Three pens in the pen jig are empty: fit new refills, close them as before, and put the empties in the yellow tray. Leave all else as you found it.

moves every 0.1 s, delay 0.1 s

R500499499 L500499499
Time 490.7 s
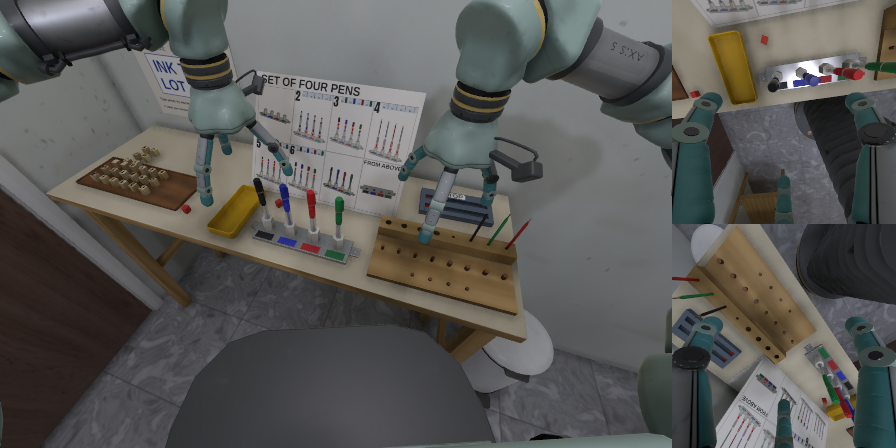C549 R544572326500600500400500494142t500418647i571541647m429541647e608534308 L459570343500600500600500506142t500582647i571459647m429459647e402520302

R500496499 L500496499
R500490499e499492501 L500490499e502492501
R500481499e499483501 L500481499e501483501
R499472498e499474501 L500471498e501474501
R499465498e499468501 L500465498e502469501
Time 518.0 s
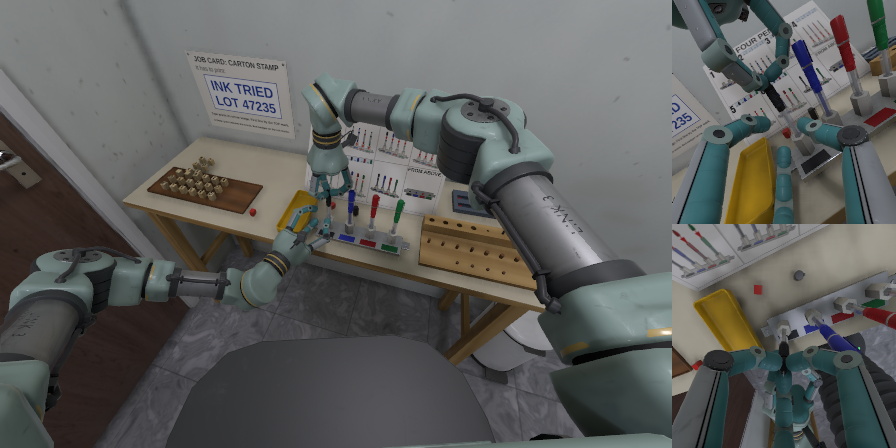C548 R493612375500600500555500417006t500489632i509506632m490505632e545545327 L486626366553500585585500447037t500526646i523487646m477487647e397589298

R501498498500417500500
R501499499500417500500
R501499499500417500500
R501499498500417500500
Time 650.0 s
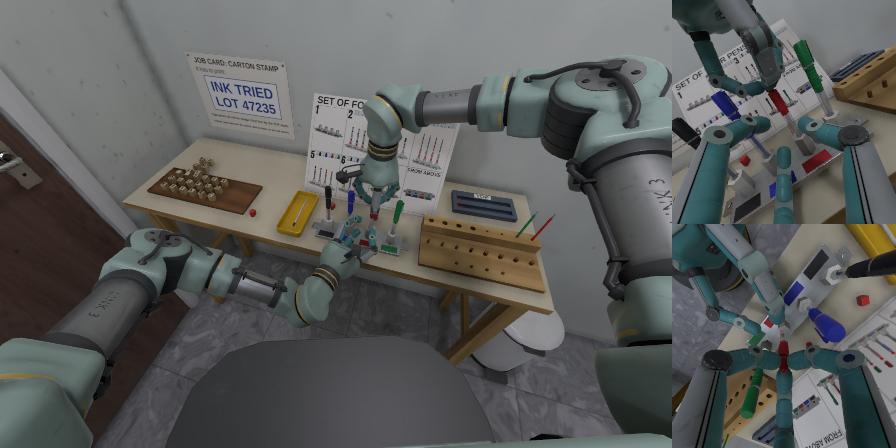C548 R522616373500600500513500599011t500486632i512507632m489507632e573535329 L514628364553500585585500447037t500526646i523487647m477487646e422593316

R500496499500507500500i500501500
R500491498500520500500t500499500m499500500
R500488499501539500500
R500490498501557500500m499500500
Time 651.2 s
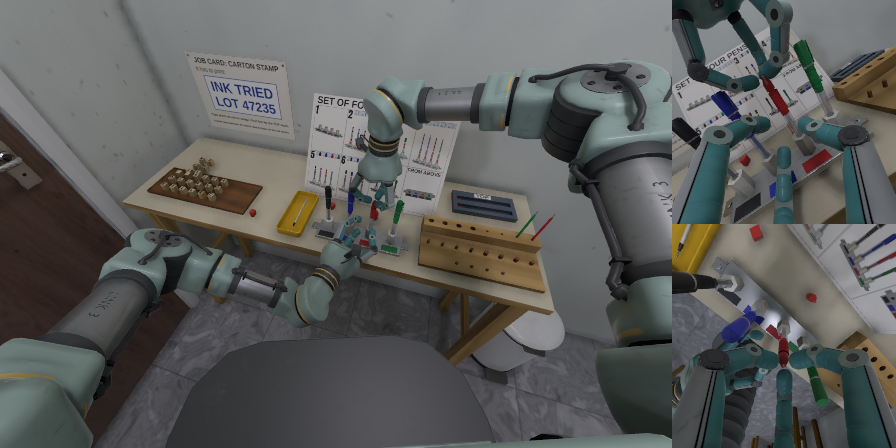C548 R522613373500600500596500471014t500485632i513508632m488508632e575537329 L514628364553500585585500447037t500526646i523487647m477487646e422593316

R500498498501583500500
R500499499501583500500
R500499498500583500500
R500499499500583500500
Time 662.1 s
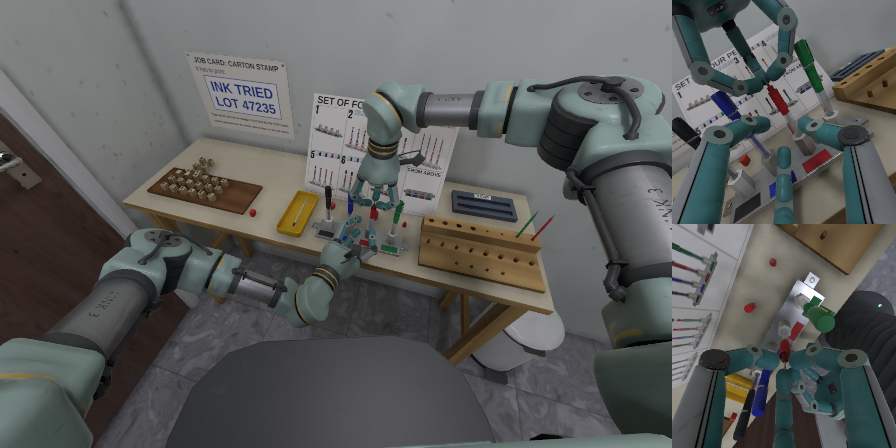C548 R522615373500600501471501404011t500487632i512507632m488506633e575540329 L514628364553500585585500447037t500526646i523487647m477487646e422593316

Ri496497500m505498500
Rt500504500i496497500m504498500
Rt500504500i496497500m504498500
Rt500504500i496498500m504498500
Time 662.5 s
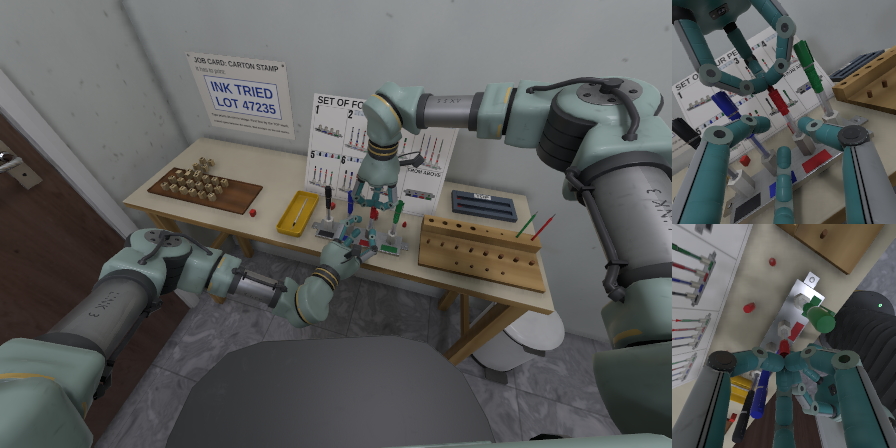C548 R522615373500600501471501404000t500492633i507504633m494504633e575540329 L514628364553500585585500447037t500526646i523487647m477487646e422593316

Rt500501499i498499498m502498498
Rt500502497i495498495m504497495
Rt500504496i493496493m507495493
Ri493497494
Ri492497495
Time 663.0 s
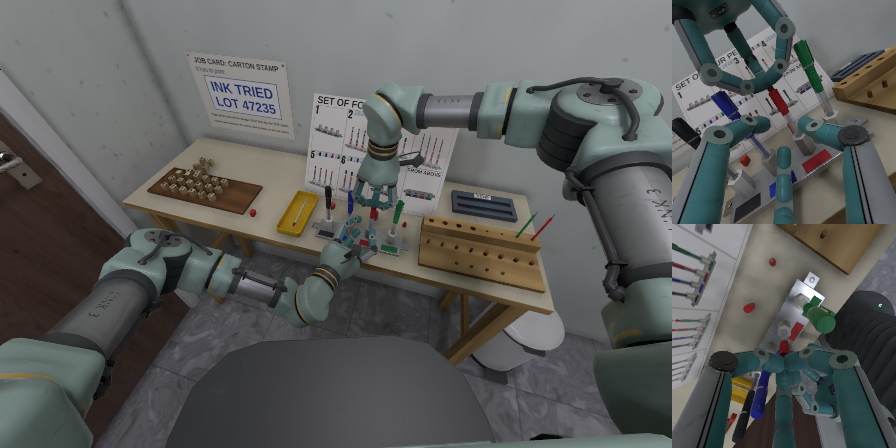C548 R522615373500600501471501404000t500493632i507503632m494503632e576540329 L514628364553500585585500447037t500526646i523487647m477487646e422593316

Ri492498495
hold
R500495499 Lt500495500i496502500m504502500
R500487499
R500474499 L500491498t500495500i496502500m504502500
R500459498 L500476498t500498499i497501499m502501499
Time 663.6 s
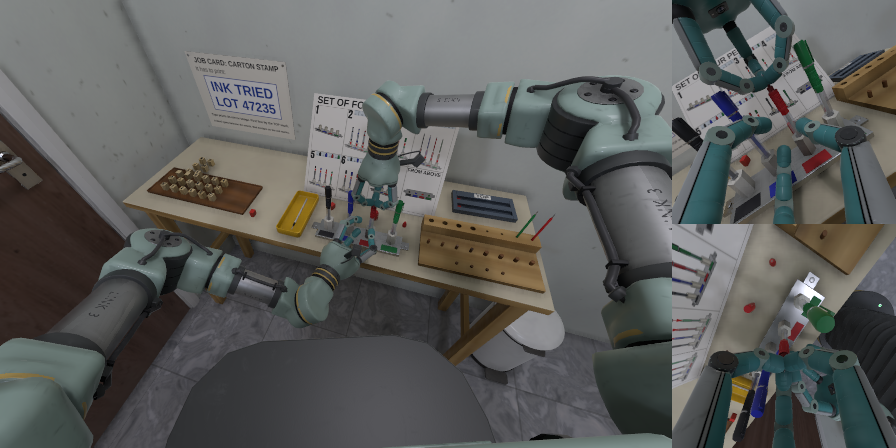C548 R522613373500600501471501404000t500493632i507503632m494503632e576539329 L514628364553500585585500447030t500522646i520489647m480488646e422593316

R499446498 L500457498t500495498i493504497m506504497
R499438498 L500440497t500499500i499501500m501501500e490464513
R499436498 L503433502t500497499i496502498m504502499
R499441498 L509436512t500495498i494504497m506504497
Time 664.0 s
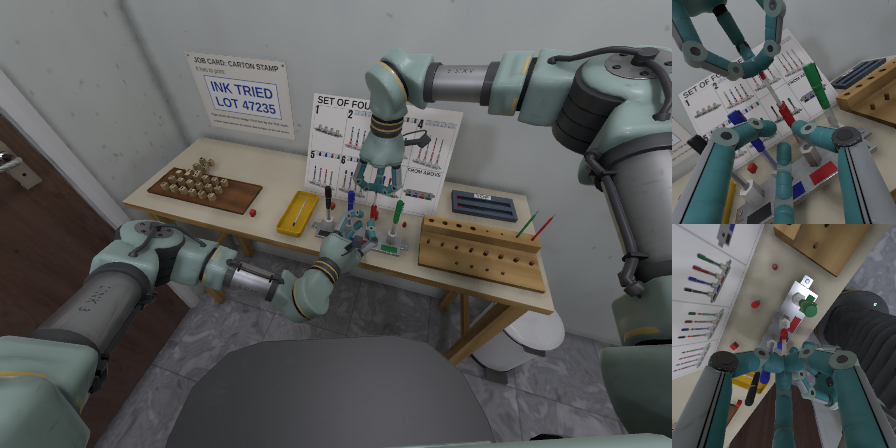C548 R522597373500600501471501404000t500493632i507503632m494503632e575528327 L514615363553500585585500447022t500519646i516491645m483491645e419584319

R500453498 L515450521t500502501i502499501m499499501
R500471498 L517468525
L515483521t500499502i501499503m499499503
L509492513m502501501
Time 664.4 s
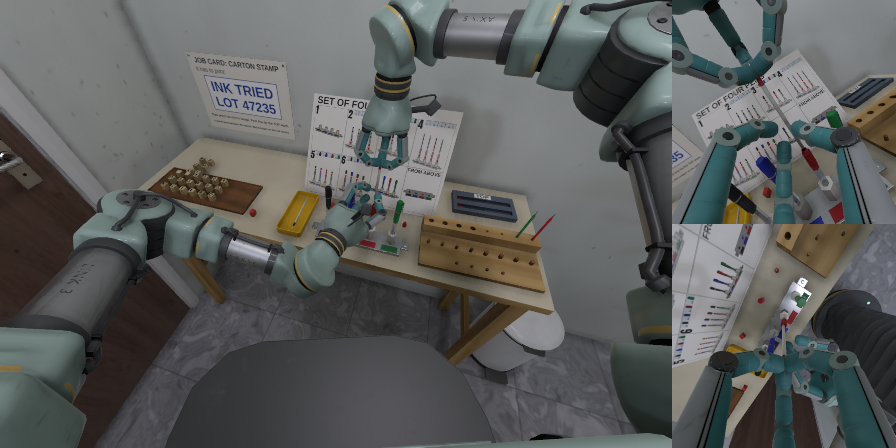C548 R522584373500600501471501404000t500493632i507503632m494503632e574521325 L518601370553500585585500447022t500520646i516491646m484491646e423574324

L504496506t500495500i496502500
R499498499i492498495m508497494 Lt500495500i495503500m504503500
Lt500495500m504502500
Lt500495500i496503500m504502500
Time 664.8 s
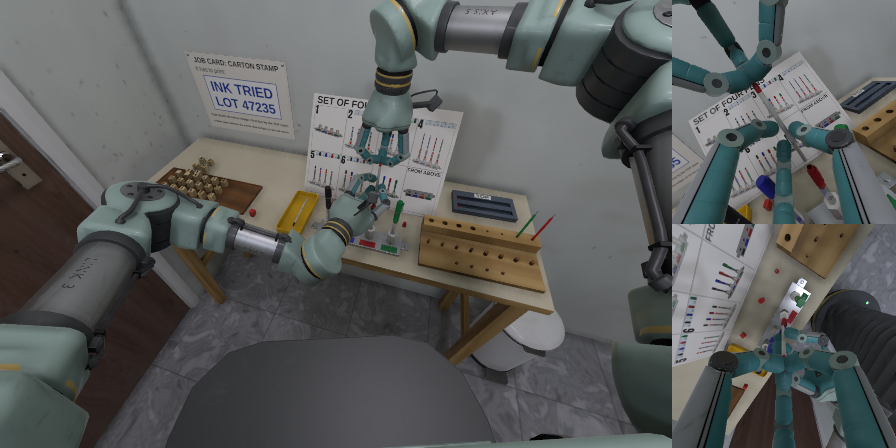C548 R522583373500600501471501404000t500493632i507504632m494503632e574521325 L520600372553500585585500447012t500513647i512493647m487493647e424573324

Lt500501500i495503500m505503500
Lt500501500i500500499
Li500500499m505504499
Lt500499499m505504499
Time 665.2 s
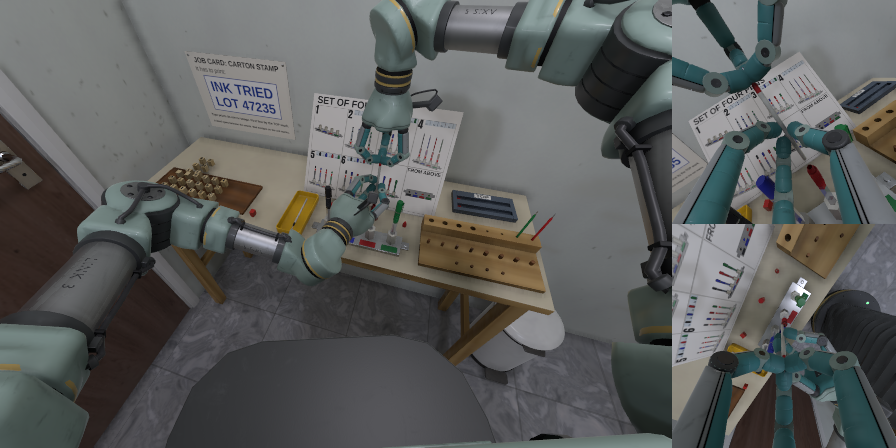C548 R522583373500600501471501404000t500493631i506504632m494504632e574521325 L520600372553500585585500447008t500514647i510494647m491494647e424574324

Lt500496498i497502499m503502498
Lt500493497i493504497m506504496
L500498499t500490495i489506494m509506493
Lt500490495i490506494m510507493
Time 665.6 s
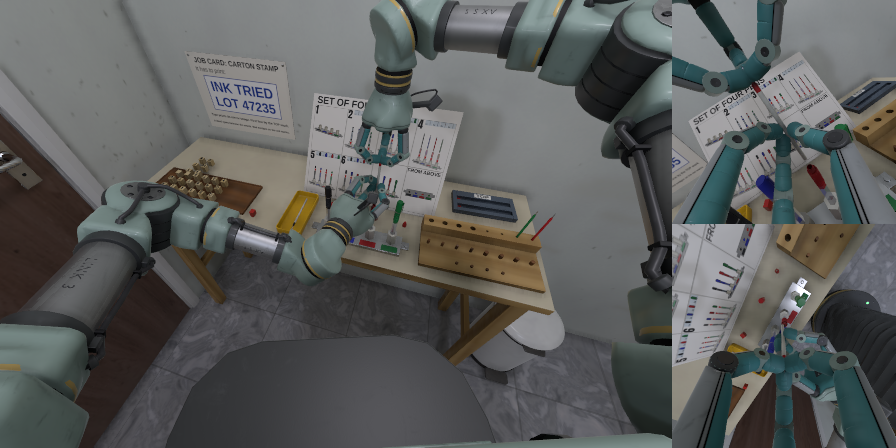C548 R522583373500600501471501404000t500493631i506504632m494504632e574521325 L520600372553500585585500447003t500512647i507495646m494495646e424574324

hold
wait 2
Rt500503499i494498496m507497495
Rt500501499i498499498m503499498
Rt500499500i501500500m499500500
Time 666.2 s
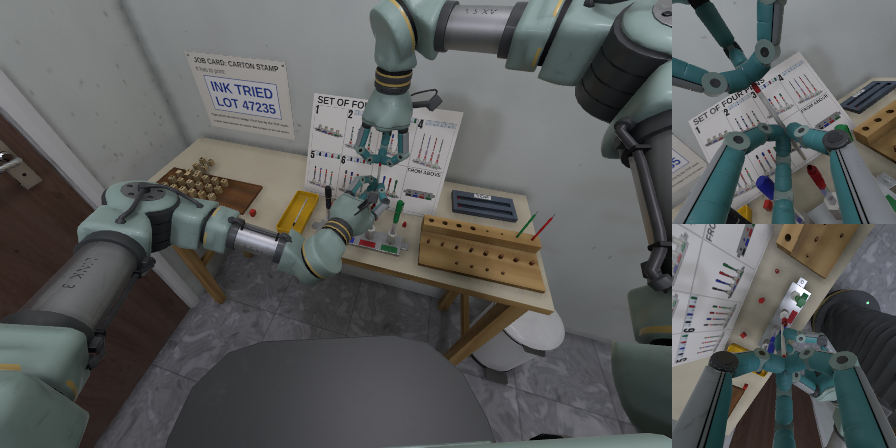C548 R522583373500600501471501404000t500493632i506504632m494504632e574521325 L520600372553500585585500447002t500512646i507495645m494496646e424573324

Rt500498500i502501500m498501500
Rt500496500i503502500m497502500
Rt500495500i504502500m496502500
Rt500495500i504503500m495503500
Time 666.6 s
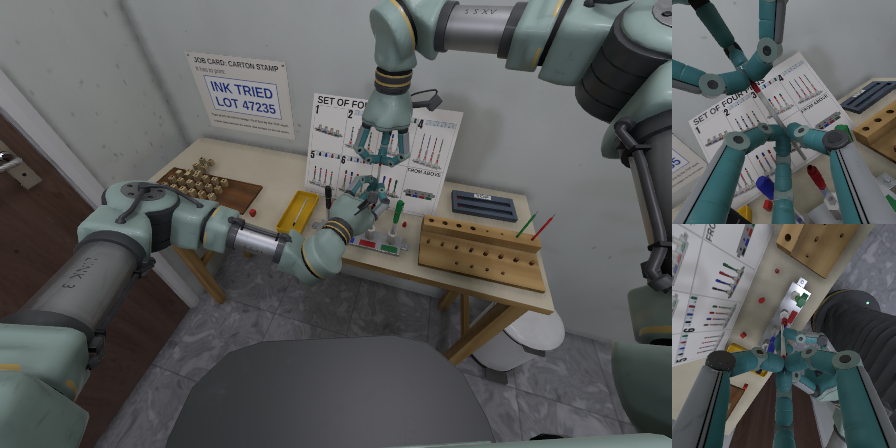C548 R522583373500600501471501404006t500489632i509506632m491505632e574521325 L520600372553500585585500447002t500512646i507495645m495496646e424573324

Rt500496501
Ri502501500
hold
R500498498
R500491498
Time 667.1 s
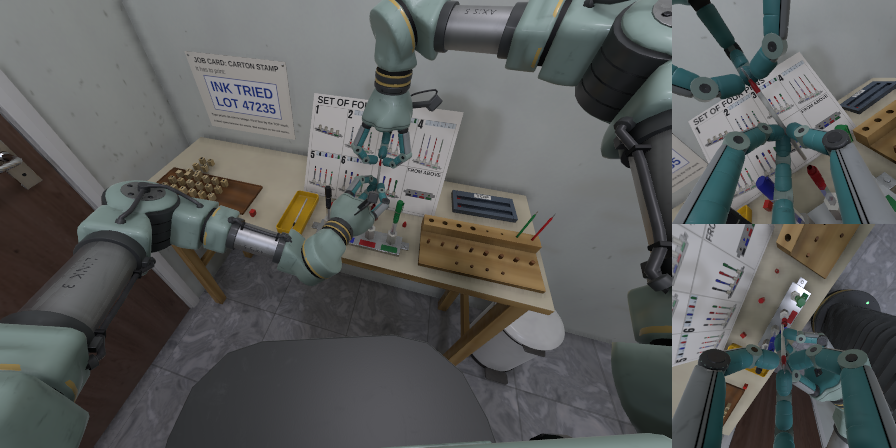C548 R522583373500600501471501404014t500485633i513507632m487508633e574521325 L520600372553500585585500447002t500512646i507495645m495496646e424573324

R502484498500501500500 L499498497499500499500
R516480497500505500500 L495494483489496494500
R535482495500510500500 L489489469477491488500
R557490494500515500500 L474485470465483480500
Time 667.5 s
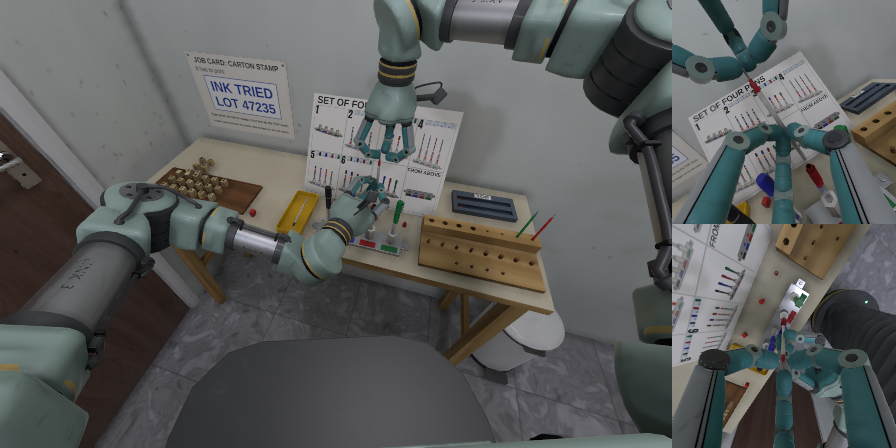C548 R525578372500600500467501406014t500485633i513507632m487508633e577518323 L519599369550505586586491450002t500512646i506496645m495496646e423575323

R571499492500518500500 L460482483458476475500e482514491
R579506491500520500500 L449484508457469472500e483509493
R581510491500520500500 L444486528460463470500e489503496
R582511492500521500500 L440488544464456469500
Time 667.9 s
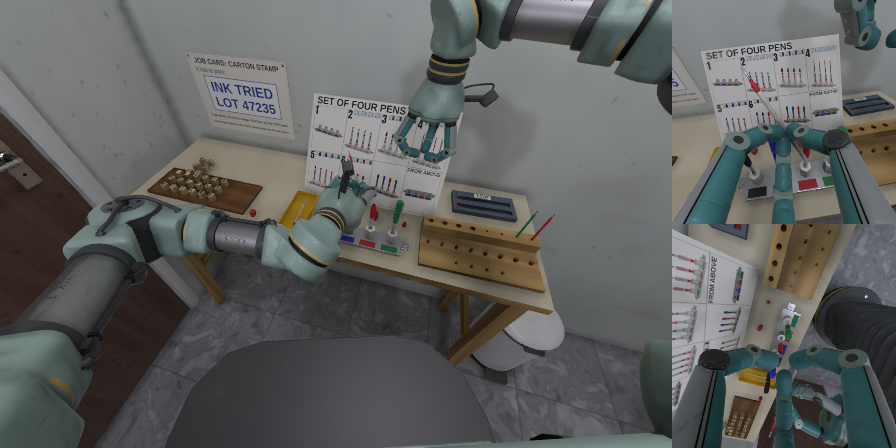C548 R548579370500600501449501414014t500485633i513507632m487508633e594520316 L504595369529534590587451490002t500512646i506496645m495496646e418579321

R581511492499521500500 L438489551469449468500
R581511492500521500500 L436492554476443468500
R581511491500521500500 L437496554483439470500
R582511491500520500500 L444507548486441468500
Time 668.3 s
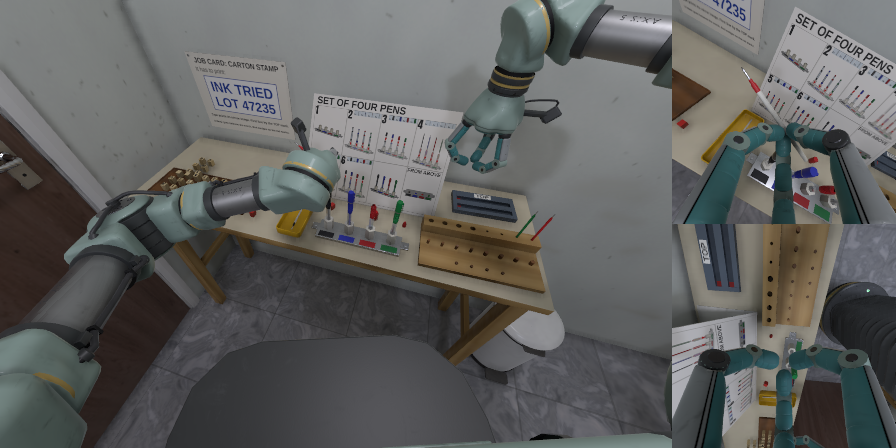C548 R574583368499600501430500428014t500485633i513507632m487508633e610524306 L484593386494556583553432550002t500512646i506496645m494496646e422579322

R582511491500520499500 L455520540487447465500
R581511491500520499500 L468532528486453459500
R580512491500521499500 L480539519485458455500
R579515491500521500500 L488541511483460454500
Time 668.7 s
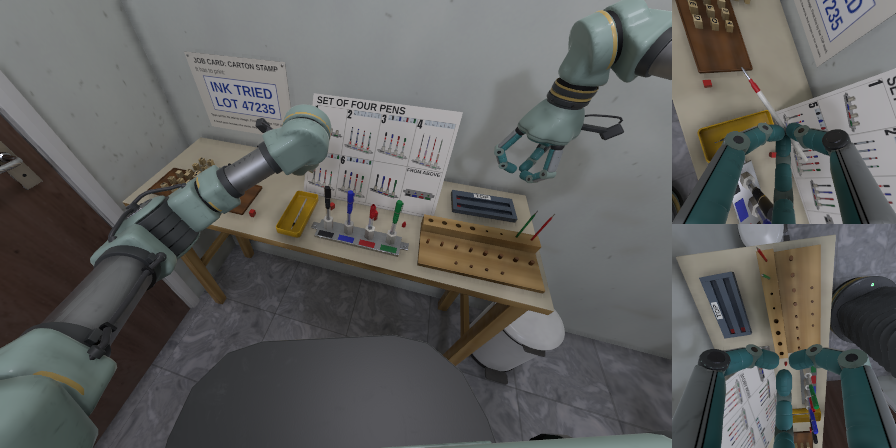C548 R600587366500600501416500445014t500485633i513507632m487508633e620528297 L471601397480574564489433574002t500512646i506496645m494496646e427582322

R577521491500521500500 L495543507481460454500
R568534492500521500500 L498543505479458457500
R556547493500520499500 L499544504477456459500
R537551495500516499500 L499544503475455463500
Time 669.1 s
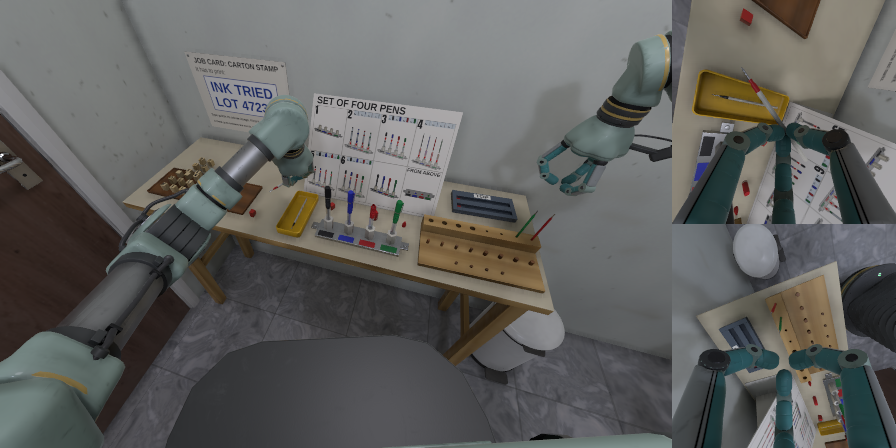C548 R622597364499600500406499465014t500485633i513507632m487508633e625535293 L471616399497592540432469566002t500512646i506496645m494496646e432585322

R521547497500512499500 L498544503473456467500
R508532498 L499542502477465476500
L498540500484476484500
L499539498492487492500
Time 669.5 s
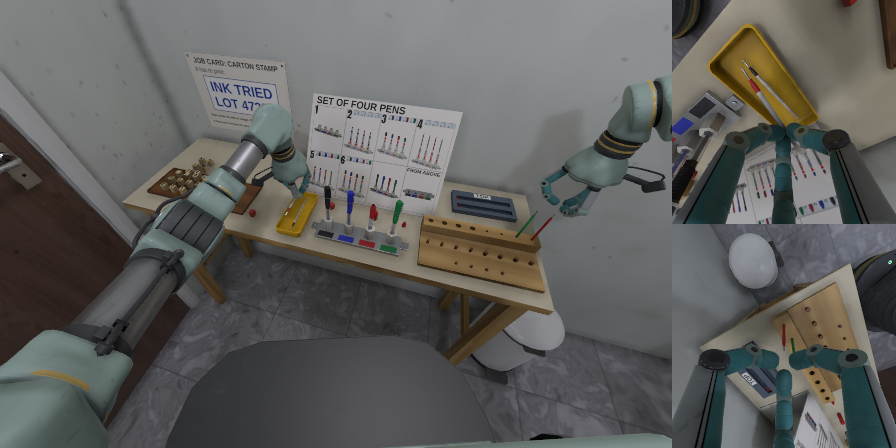C548 R628610363500600500403500475014t500485633i513507632m487508633e626541292 L471630399514598517407507535002t500512646i506496645m494496646e438582323

L499537497
L499527497
L499515498
hold
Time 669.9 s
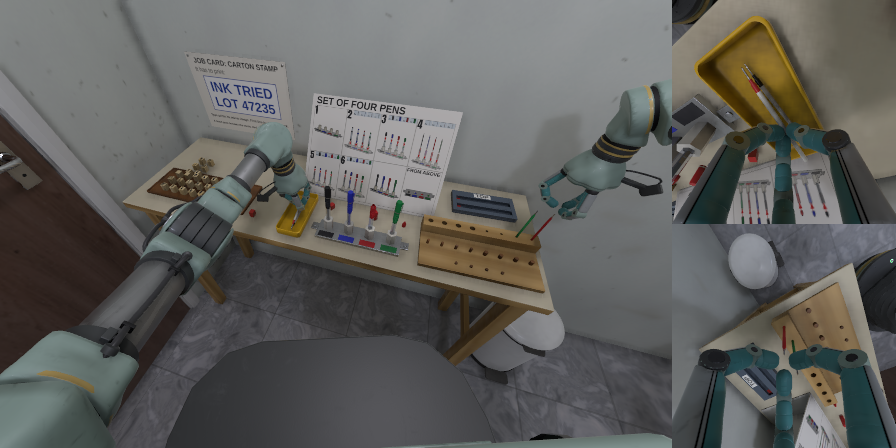C548 R628610363500600500403500476014t500485633i513507632m487508633e626542292 L471640399516598515405511530002t500512646i506496645m494496646e440585322

hold
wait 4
L499498497
R498498498 L499498496
hold
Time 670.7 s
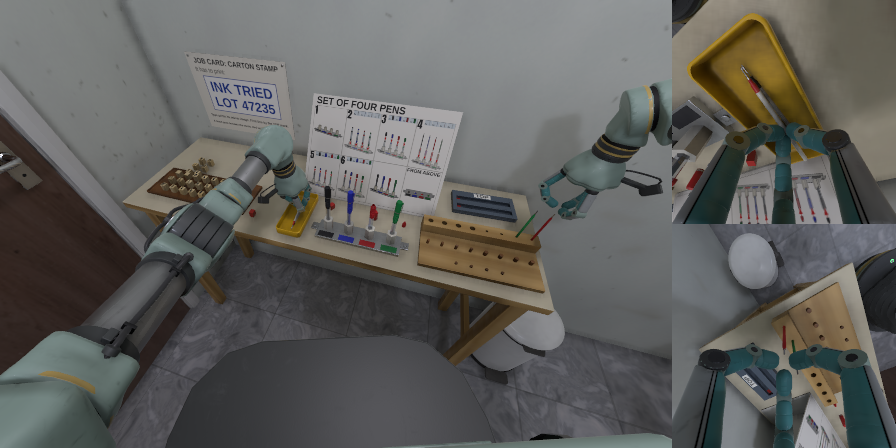C548 R628610363500600500403500475014t500485633i513507632m487508633e626542292 L471641399516598515405511530002t500512646i506496645m494496646e440585322

hold
hold
hold
R499498499
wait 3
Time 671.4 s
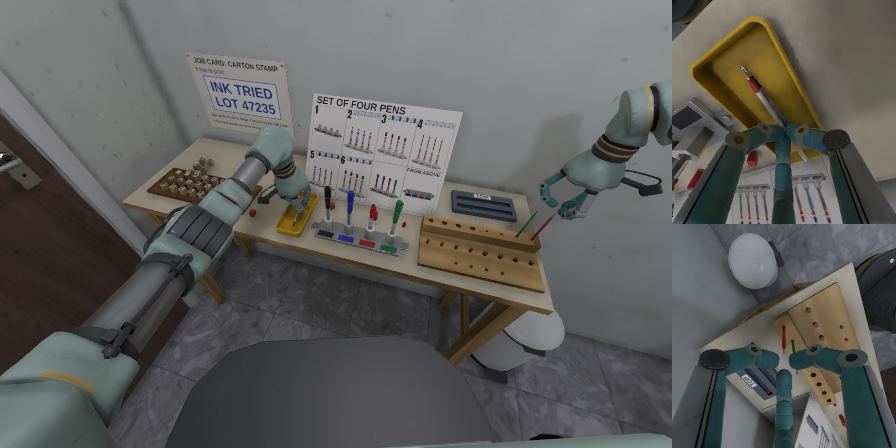C548 R627610363500600500403500475014t500485633i513507632m487508633e626542292 L471641399516598515405511530002t500512646i506496645m494496646e440585322

hold
R499506499 Li493505496m508506495
R499513499 Lt500496498i498502498m503503497
R499519499 Lt500502500i504498501m495498500
R499519499 Lt500505500i508496501m492496501
R499514498 Lm492496501
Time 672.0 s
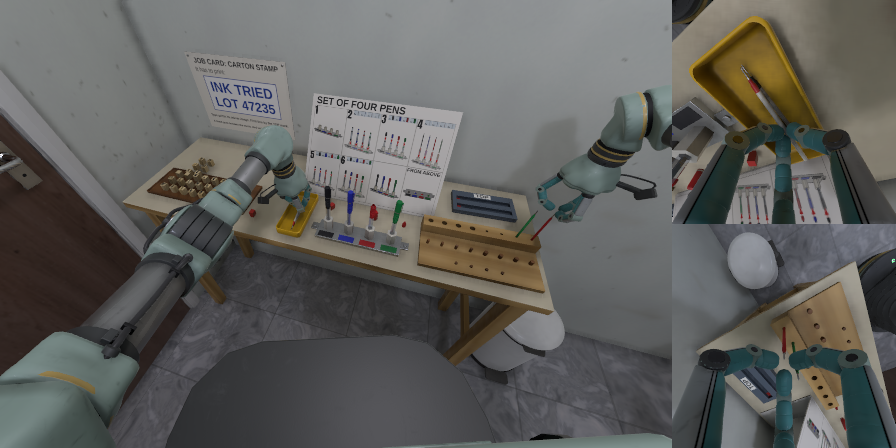C548 R628614363500600500403500476014t500485633i513507632m487508633e626544293 L471641399516598515405511530006t500513646i508494645m492495645e440585322

Li505498501
hold
Lm499500500
hold
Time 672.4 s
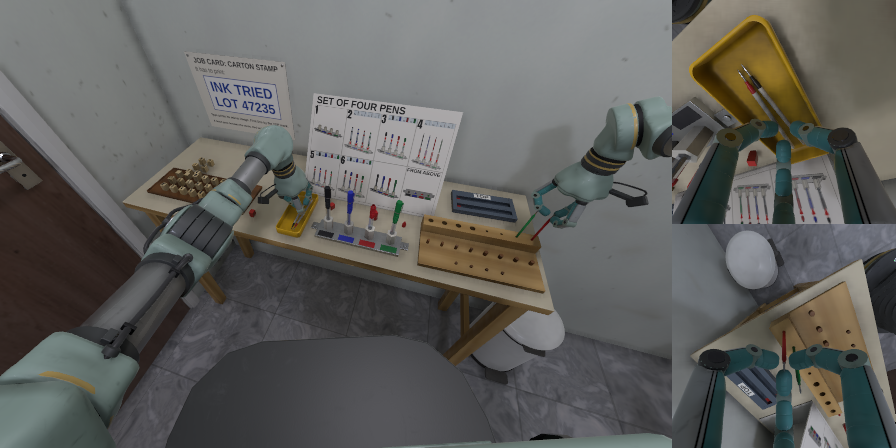C548 R627617363500600500403500475014t500485633i513507632m487508633e626545293 L471641399516598515405511530017t500517646i514492646m486491646e440585322

Rt500504500i497498500m504498500
Rt500505500i496498500
Rt500505500m504497500
Rt500505500i496498500m504497500
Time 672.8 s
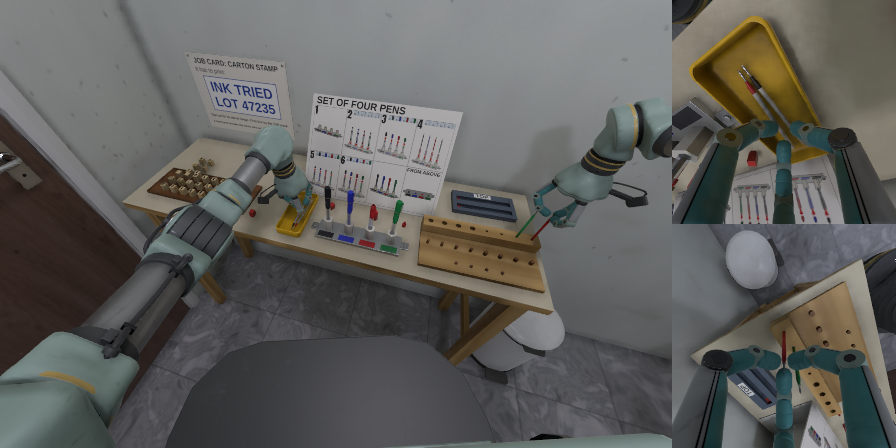C548 R628617363500600500403500475007t500489633i510506632m490506633e626545293 L471641399516598515405511530017t500517646i514492646m486492646e440585322

Rt500505500i496498500m504497500
Rt500505500i496498500m505498500
Rt500500499i500500499m501500499
Rt500502497i497498497m504498496
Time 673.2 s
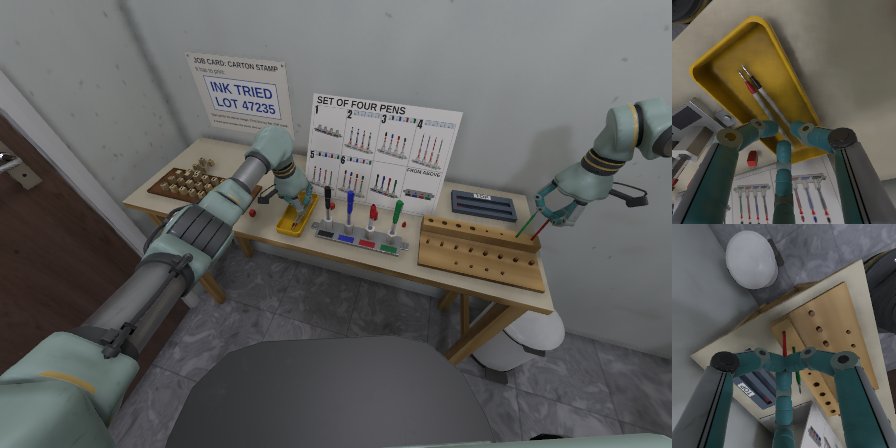C548 R628617363500600500403500475000t500494633i507505633m493504634e626545293 L471641399516598515405511530017t500517646i514492646m486492646e440585322

Rt500504496i494496495m506496494
Rt500505497i493496495m507496494
hold
hold
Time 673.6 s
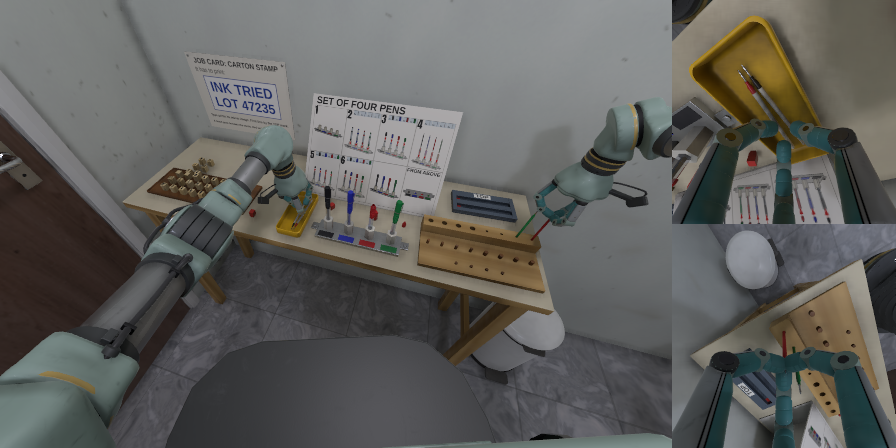C548 R628617363500600500403500475000t500494632i507504632m493504632e626545293 L471641399516598515405511530017t500517646i514492646m486492646e440585322

R498482499 L499481497t500509500i508495500m492496500
R498465499e496483503 L499464497501502502500
R497445500500499500500e494473503 L499451497509513509500i507496500m493496500
R494435503500498500500 L499450496518526519500
R483435514500497500500 L500452495524536528500
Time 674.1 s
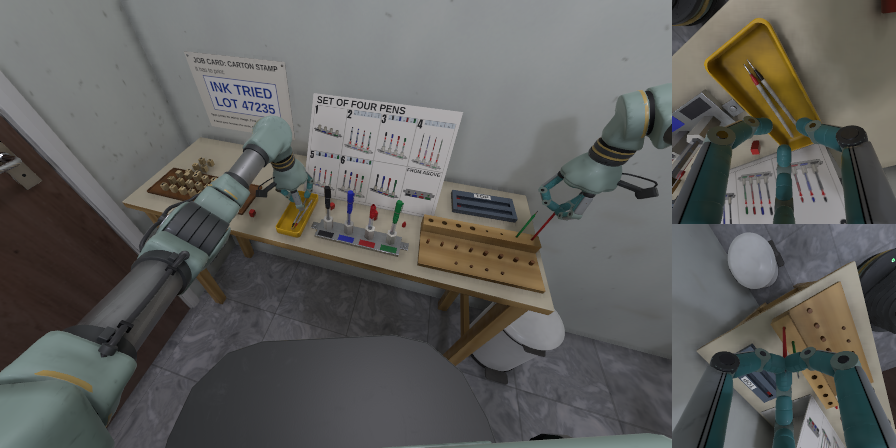C548 R627607363500600500403500475000t500494632i507504632m493504632e626538292 L471631399512597519407505536034t500525646i522487646m478488646e437584322

R468442525500496500500 L501454495525540534500
R447458530500495500500 L502455495523540538500
R431472528500495500500 L502455496521539541500
R420482521500495499500 L503455494519538544500
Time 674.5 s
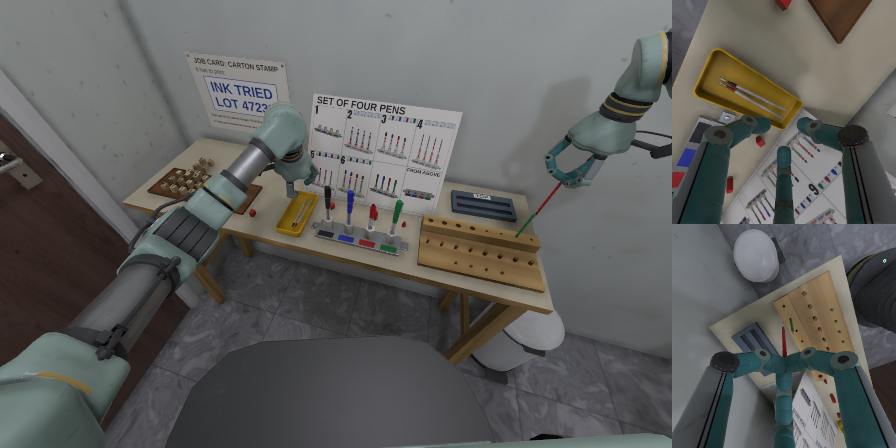C548 R617590371500600500404500471000t500494632i507504632m493504632e617530301 L471617399491590543436462566036t500526646i522487646m477487646e432585322

R415486514500495499500 L505455489517537545500
R412487508500495500500 L511458478514538543500
R412488506500495500500 L518463466511541539500
R411488505500496501500 L526476451510547533500
